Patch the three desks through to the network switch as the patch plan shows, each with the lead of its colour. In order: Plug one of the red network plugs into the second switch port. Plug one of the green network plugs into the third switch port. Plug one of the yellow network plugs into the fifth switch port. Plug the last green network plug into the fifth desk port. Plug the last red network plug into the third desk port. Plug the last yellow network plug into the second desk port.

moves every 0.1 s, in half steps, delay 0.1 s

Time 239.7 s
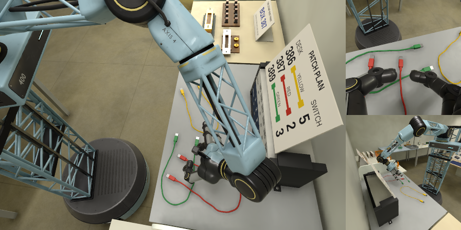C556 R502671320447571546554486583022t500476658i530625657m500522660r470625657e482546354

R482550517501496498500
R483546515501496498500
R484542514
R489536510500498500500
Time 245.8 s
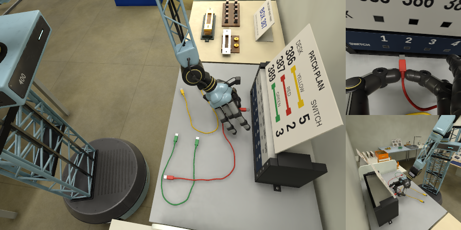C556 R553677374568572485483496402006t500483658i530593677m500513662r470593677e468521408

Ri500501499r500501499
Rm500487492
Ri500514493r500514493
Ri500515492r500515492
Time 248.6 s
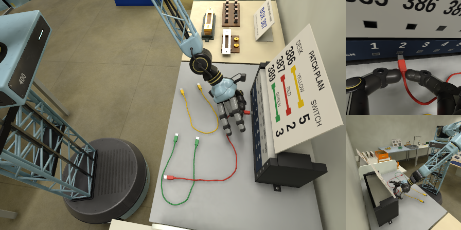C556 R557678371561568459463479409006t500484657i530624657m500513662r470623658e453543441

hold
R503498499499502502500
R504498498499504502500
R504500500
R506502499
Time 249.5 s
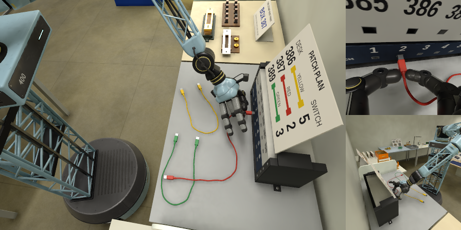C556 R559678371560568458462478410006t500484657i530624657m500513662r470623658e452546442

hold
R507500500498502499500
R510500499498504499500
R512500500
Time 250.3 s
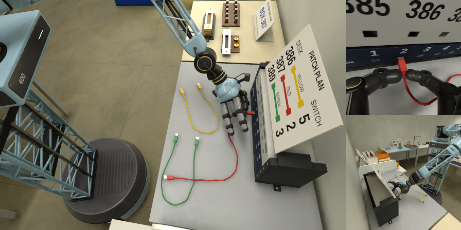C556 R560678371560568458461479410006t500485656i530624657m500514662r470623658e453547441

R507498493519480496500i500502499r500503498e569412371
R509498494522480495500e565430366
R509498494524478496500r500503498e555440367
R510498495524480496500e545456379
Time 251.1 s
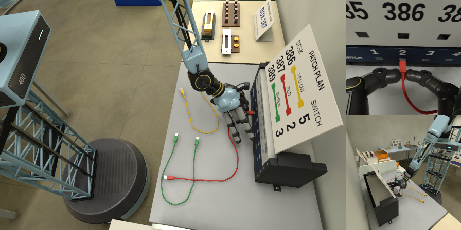C556 R561678370569571489482501402007t500484657i530626656m500514661r470625656e471524403

R527500496
R527500496
hold
Ri500505495
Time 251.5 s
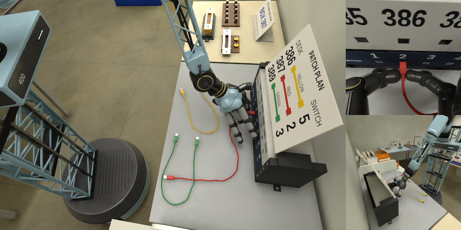C556 R563679370569571489483502401007t500483656i530622660m500514660r470626656e472525401

R517500496
hold
R515500495i500505495
R509500497
R507498497
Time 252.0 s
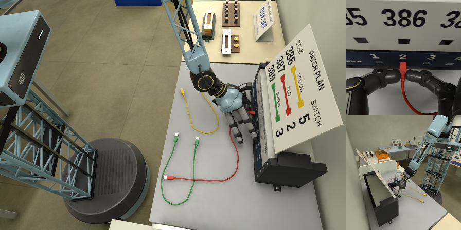C556 R563679370570571489483502402007t500483656i530622659m500514660r470626656e472525401

R504500498
R501500498
hold
hold
hold
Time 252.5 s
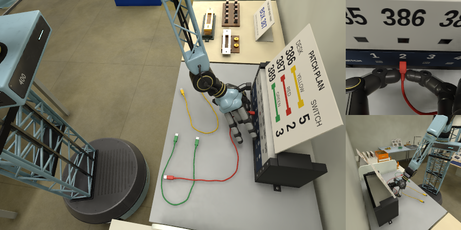C556 R563678370570571489483502402007t500483657i530623659m500513661r470626656e472524401

R504498498t500504498i500503498m500493498r500501499
Rt500500499i500501500m500499500r500501500
R504496498t500499500m500501500
R503494499i500499501
R498488499t500499500m500501500
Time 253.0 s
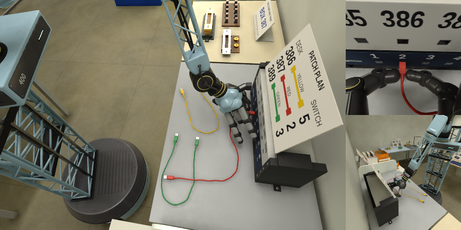C556 R563678370570571489483502402009t500482657i530623658m500514661r470626655e472524401

R489482498500496500500t500498500m500501500
R478472493500488500500t500495500m500505500
R467466485499480502500t500494500i500501499m500508499r500499501
R455474471497468501500t500496501e506456432
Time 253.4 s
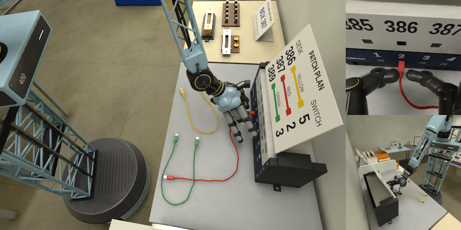C556 R559673369570571493489502401014t500479657i530623659m500517661r470627655e471519398

R448484462496456500500m500504499
R441494455496448500500i500502498r500499501
R437498450497444501500
R434500448497442501500i500503497e512494393
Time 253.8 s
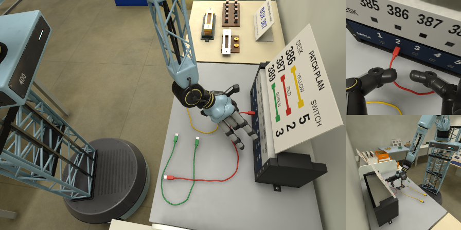C556 R548670361569571513521497402022t500476658i530622659m500522660r470625656e473512381

R432502446496440500500
R429506447496440500500i500504496
R429504444497442498500e508516422
R428504442497442498500e507522433
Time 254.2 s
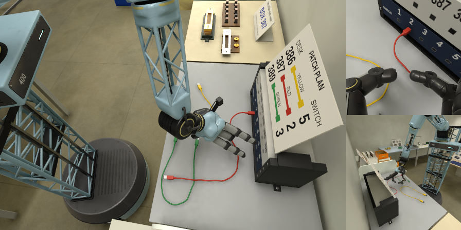C556 R533670351559572538560493420022t500476658i530622660m500522660r470625657e475512362

R430504443497442498500e506526439
R432504444498444496500
R434504443499446497500
R440506449498452499500
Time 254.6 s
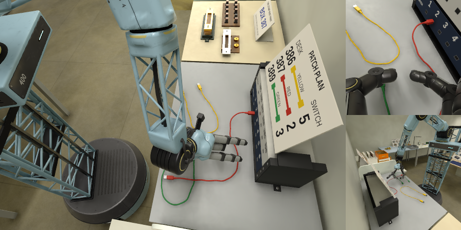C556 R518671339541571556587488452022t500476658i530622660m500522660r470625657e476516349

R451510458498458499500
R461518475501466498500
R470528483500476500500
R484526495500486500500
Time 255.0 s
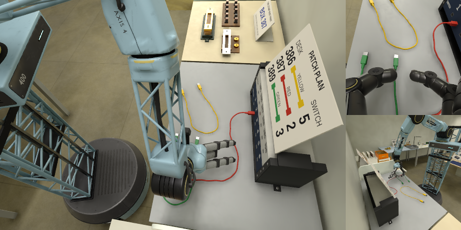C556 R508674332525571566597486478022t500476658i530622660m500522660r470625657e477523342

R495520504
R500510504
hold
hold
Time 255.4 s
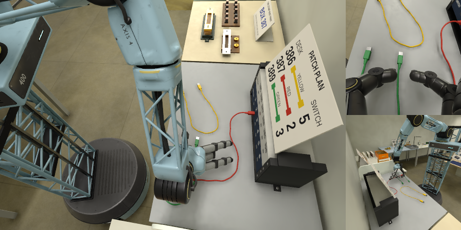C556 R506677332522571567597486482022t500476658i530622660m500522660r470625657e478527341

hold
R501504506
R501510513
R502520523500502500500
R503528528498504499500
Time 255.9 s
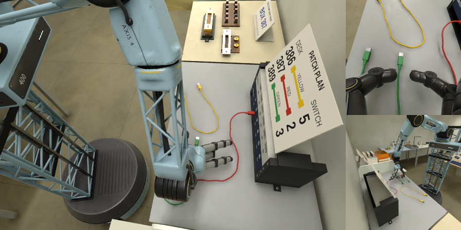C556 R507679334523571567597486482022t500476658i530622660m500522660r470625657e478528341

R501530527498504499500
R504530524501504498500
R502528518
R501526513498502499500
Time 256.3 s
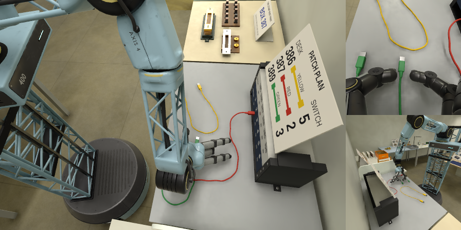C556 R507686340525571566597486479022t500476658i530622660m500522660r470625657e479532343

R501522510
R502518508
R501512503
R499508502
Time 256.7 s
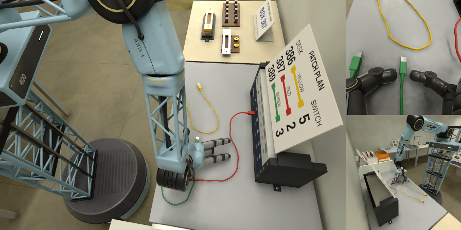C556 R508690342525571565597485479022t500477657i530622660m500522660r470625657e480536344

hold
R500506500500500500500
Rt500498502
hold
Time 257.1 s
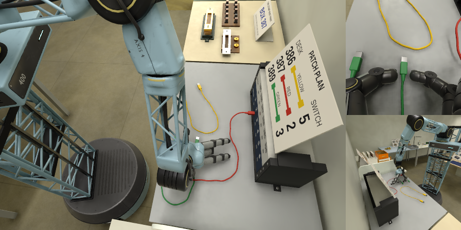C556 R507690342525571565597486478021t500477657i530622660m500522660r470625657e480536344

Rt500500502i500503497m500498500
Rt500503501m500495500
hold
Rt500503501m500495500
Rt500503501m500495500
Rm500495500
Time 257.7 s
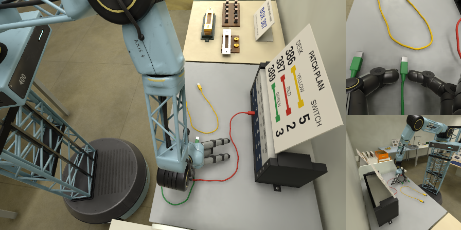C556 R507690342525571565597486478014t500480657i530621660m500517660r470625657e480536344

Rt500503501m500495500
Rt500498501m500499500
Rt500503498i500502498m500491495r500498502
Rt500509495i500498501m500482489r500494505
R502504501t500514492i500495504m500477484r500491508
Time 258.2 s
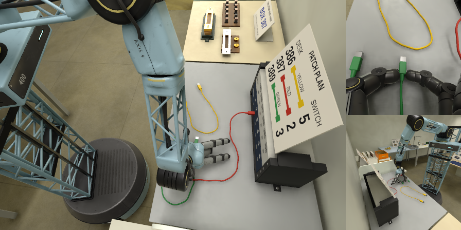C556 R507690342525571565597486478009t500481657i530621661m500514660r470625657e480536344

R502494501i500493505r500492507
R503484502500502500500t500516492i500495504m500477486r500492506e499486509
R509468504500510500500t500514492i500496502m500479487r500492506e497472512
R516456508500518500500t500511494i500498501m500484491r500492506
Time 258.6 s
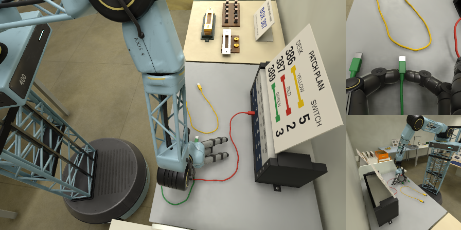C556 R508689342526571565596486478007t500482657i530609669m500512659r470615665e480534345

R527454513502532501500t500508496i500498501m500488494r500496503
R537462519503542502500t500509495m500486492
R545468522502550504500t500511494i500504497m500483490r500499500
R551470524502554504500t500512493m500481488r500501499
